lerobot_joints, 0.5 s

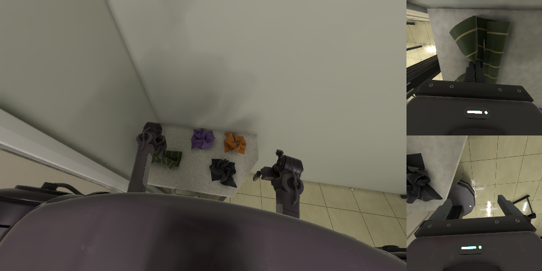R joints -19 -3 10 113 3 -94 -13, 346 -277 905, 0 0 -100, 0 -100 0, 110. L joints 3 1 14 84 -14 -101 89, 409 306 862, -24 0 -97, 97 -2 -24, 3. Torso joints 900. Base. Head 9 57. Camera 123 11 1597, 53 8 -84, 15 -99 0
{"right_j1.pos": -19.4, "right_j2.pos": -3.3, "right_j3.pos": 9.6, "right_j4.pos": 113.3, "right_j5.pos": 2.5, "right_j6.pos": -93.6, "right_j7.pos": -12.6, "right_grip.pos": 100, "left_j1.pos": 3.3, "left_j2.pos": 1.4, "left_j3.pos": 14.0, "left_j4.pos": 83.8, "left_j5.pos": -14.2, "left_j6.pos": -101.1, "left_j7.pos": 88.9, "left_grip.pos": 2, "t1.pos": 899.9, "forward.pos": 0.0, "left.pos": 0.0, "turn_left.pos": 0.0, "pan.pos": 8.7, "tilt.pos": 57.2}

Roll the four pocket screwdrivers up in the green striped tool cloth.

{"right_j1.pos": -19.4, "right_j2.pos": -3.3, "right_j3.pos": 9.6, "right_j4.pos": 113.3, "right_j5.pos": 2.5, "right_j6.pos": -93.6, "right_j7.pos": -12.6, "right_grip.pos": 100, "left_j1.pos": 3.4, "left_j2.pos": 1.4, "left_j3.pos": 13.9, "left_j4.pos": 83.6, "left_j5.pos": -14.1, "left_j6.pos": -101.0, "left_j7.pos": 89.0, "left_grip.pos": 0, "t1.pos": 899.9, "forward.pos": 0.0, "left.pos": 0.0, "turn_left.pos": 0.0, "pan.pos": 8.8, "tilt.pos": 57.2}
